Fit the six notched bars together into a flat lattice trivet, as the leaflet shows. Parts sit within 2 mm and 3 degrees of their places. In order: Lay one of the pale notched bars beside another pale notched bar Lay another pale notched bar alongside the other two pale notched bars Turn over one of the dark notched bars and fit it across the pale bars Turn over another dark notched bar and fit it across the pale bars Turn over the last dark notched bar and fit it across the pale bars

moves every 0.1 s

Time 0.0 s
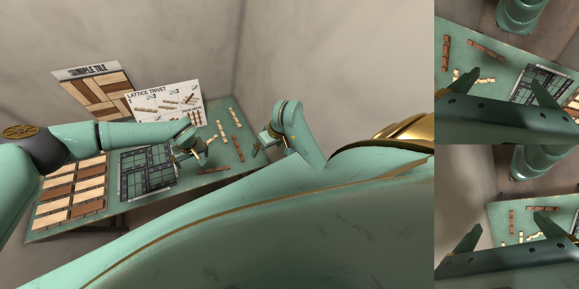C559 R553633324500600500410500457110e589607267 L477643316499600501410500457110e421557282

hold
B501501499
B505505495
B510510489
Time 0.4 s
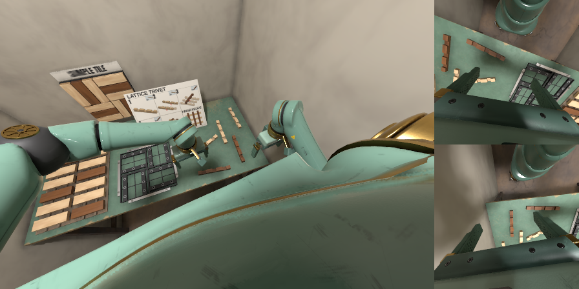C559 R553633324500600501410500457110e588607267 L477643316499600501410500457110e421557282

B515515484
B519519480
B523523476
B526526473
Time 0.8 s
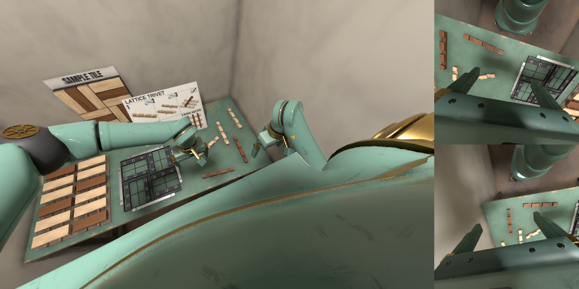C559 R553633324500600501410500457110e590607267 L477643316499600501410500457110e423557281

B530529470
L499500500 B531531468
B532531468
B533532467
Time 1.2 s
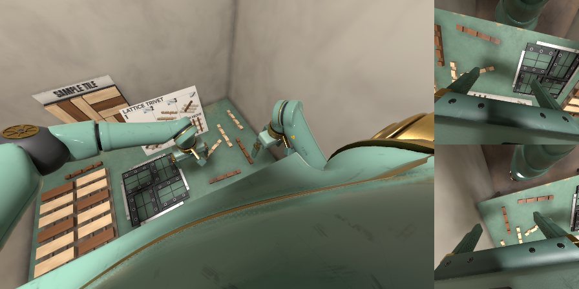C559 R553633324500600501410500457110e591607267 L477643316499600501410500457110e423557280

B531531468
B530529469
B527527472
B524524475
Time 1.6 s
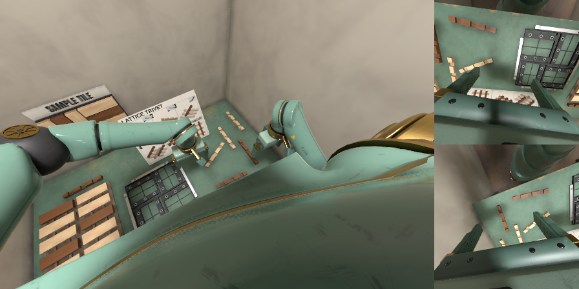C559 R553633324500600500410500457110e590607267 L477643316500600500410500457110e423557280

B520520479
B516516484
B511511489
B506506494
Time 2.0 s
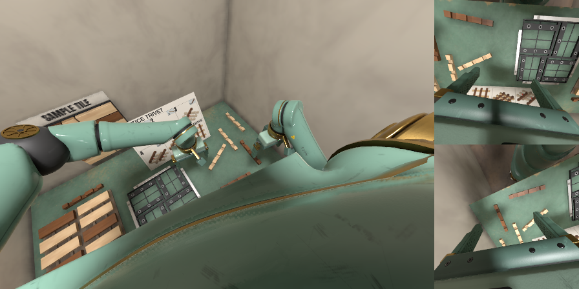C559 R554633324500600500410500457110e589607267 L477643316500600500410500457110e422557281

hold
hold
hold
hold
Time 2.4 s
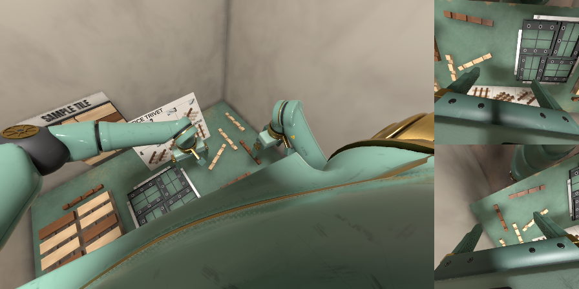C559 R553633324500600500410500457110e588607267 L477643316499600501410500457110e421557282

hold
R500501505504497495460
R500502512508493490460e505497511
R500501519512488484460
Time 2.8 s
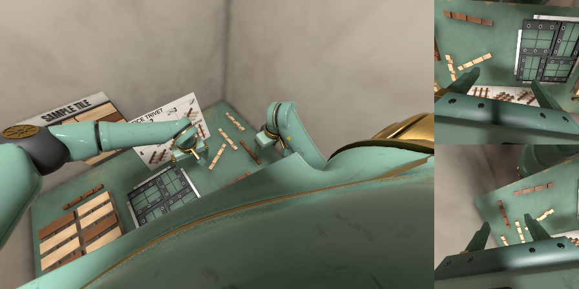C559 R553634328510599509414513451065e589606269 L477643316499600501410500457110e421557282

R501501526515484478472
R501499529516481474500
R501496530515480471500e500495526
R502494528514479469500e489502514
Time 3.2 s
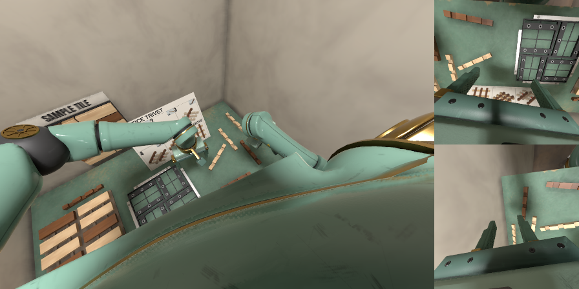C559 R554633340542583537444555438046e591604279 L477643316499600501410500457110e421557282

R502491526513480468500e476512492
R500488523511481466500e474514486
R498486520510482464500e483507494
R497485519509483464500
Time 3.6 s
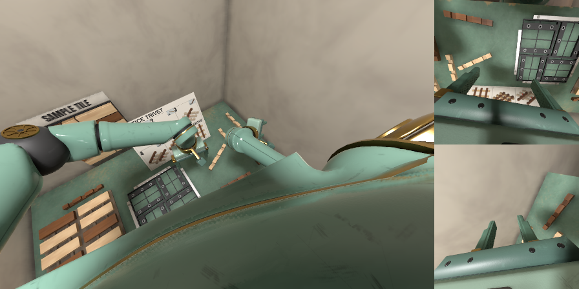C559 R554628350562547563499580441046e582608278 L477643316499600501410500457110e422557282

R497484518508485463500
R495482515508487462500
R492480513508488462500
R489479512509490462500
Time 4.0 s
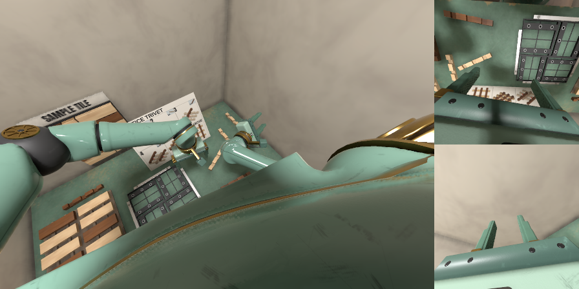C559 R551620357563502578554571455046e579609279 L477644316499600501410500457110e421557282

R487478510510492462500
R485477508510495462500
R483477507511497462500
R480478505513498462500
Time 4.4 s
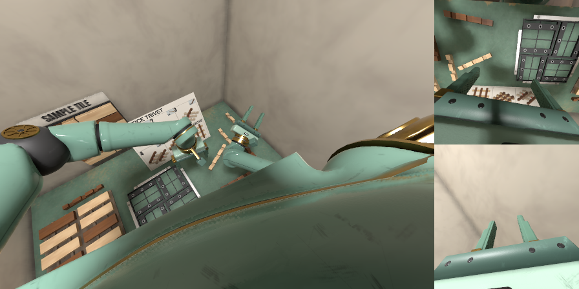C559 R544611360546457578588535468046e577609281 L477644316499600501410500457110e421557282

R478479503514499462500
R477479501516501463500
R475480499518503464500
R474482497520504465500
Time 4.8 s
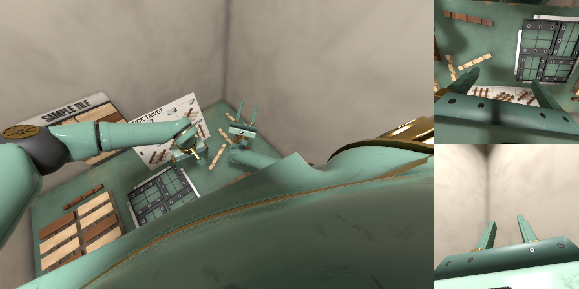C559 R533602361514422561594491467046e574608285 L477644316499600501410500457110e421557282

R473484496521504466500
R472486495523505468500
R473488495525506469500
R473491495528506471500
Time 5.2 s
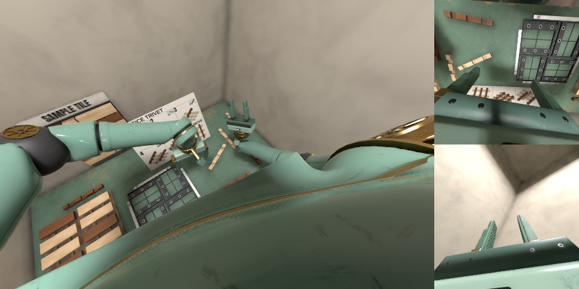C559 R521597359476408531579462451046e572606293 L477644316499600501410500457110e421557282

R474493495530506473500
R474495495531506474500
R476497495532505476500
R478500495534504478500
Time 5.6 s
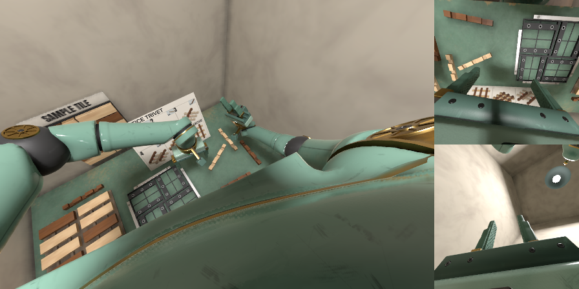C559 R510596357443418493559466427046e568600305 L477644316499600501410500457110e421557282

R481501497536503479500
R483503498536501481500e499472535
R486505500537499482500
R489506501538497483500
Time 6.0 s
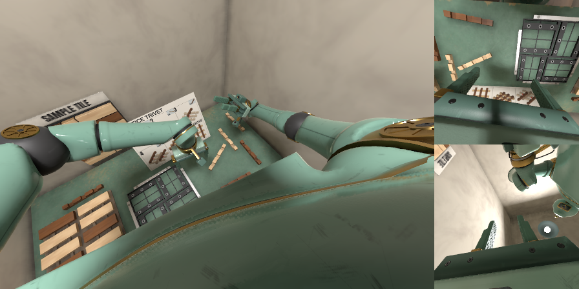C559 R503598356424451457552495415046e567589320 L477643316499600501410500457110e421557282

R491507503538496484500
R495508505537494485500
R499509506537491486500
R503510508537489486500
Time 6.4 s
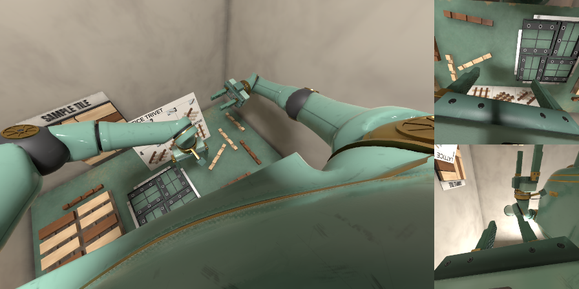C559 R501602358425499434563528428046e565576330 L477643316499600501410500457110e421557282

R506511511537488486500
R509511513536486487500
R512510516535485487500
R514510519535483487500
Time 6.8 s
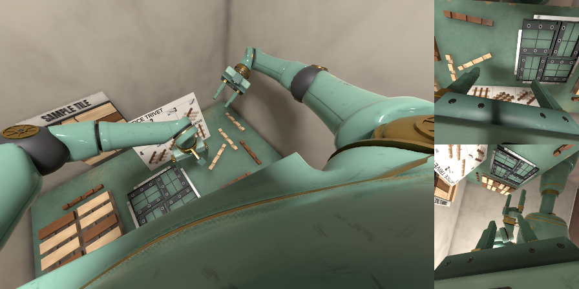C559 R506606365444550434582544464046e565564336 L477643316499600501410500457110e421557282

R516509521535482486500
R517508523533481487500
R517507525532480487500
R515505525532479487500
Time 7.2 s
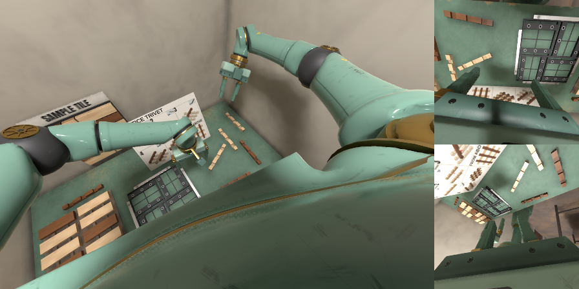C559 R513610376474586456594533511046e566554339 L477643316499600501410500457110e421557282

R513503525532478488500
R509503522529478490500
R506502518525479491500
R502502513520483493500
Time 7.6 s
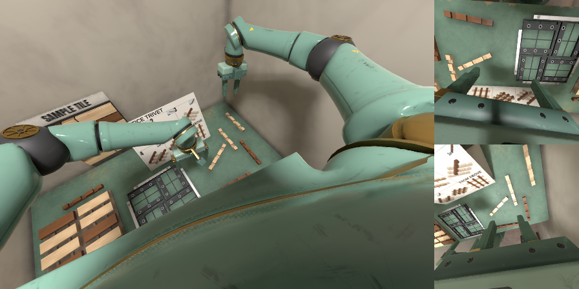C559 R516611385497600491587507549046e570549340 L477643316499600501410500457110e421557282

R500501508513488496500
R500501503507493498500
hold
hold
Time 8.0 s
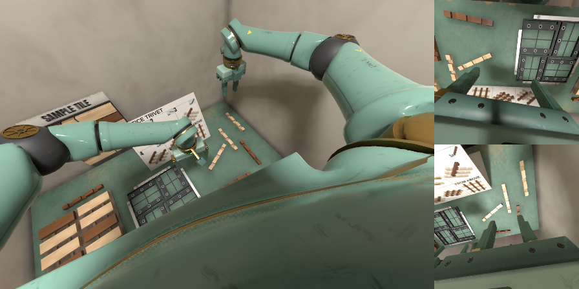C559 R516612386500600500582500557046e571549340 L477643316499600501410500457110e421557282

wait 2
R500499499
Re500503500 Le499501501
R500499500 L500499499
R500499500e500505501 Le497503501
